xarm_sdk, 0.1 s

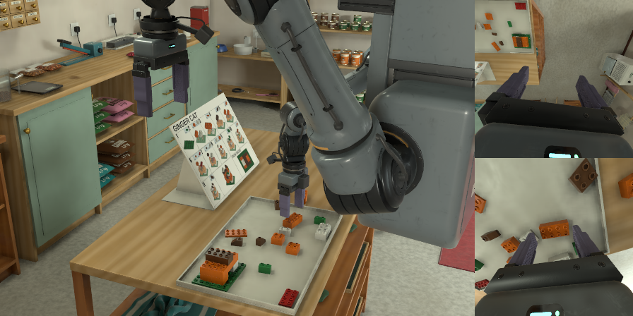R 443 -346 58, -1 0 -100, -8 -100 0, 71. L 440 230 533, 0 0 -100, 0 100 0, 94. Base. Camera -202 997 831, 49 -78 -38, -85 -53 0
right.set_servo_cartesian([442.8, -345.9, 58.4, -180.0, 0.4, -4.6])
right.set_gripper_position(646)
left.set_servo_cartesian([439.7, 229.9, 532.5, -180.0, 0.0, 180.0])
left.set_gripper_position(850)
base.move(0.0, 0.0, 0.0)

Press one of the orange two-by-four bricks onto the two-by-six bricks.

right.set_servo_cartesian([443.3, -348.0, 52.4, -180.0, 0.2, -4.7])
left.set_servo_cartesian([440.1, 230.0, 532.7, -180.0, 0.0, 180.0])
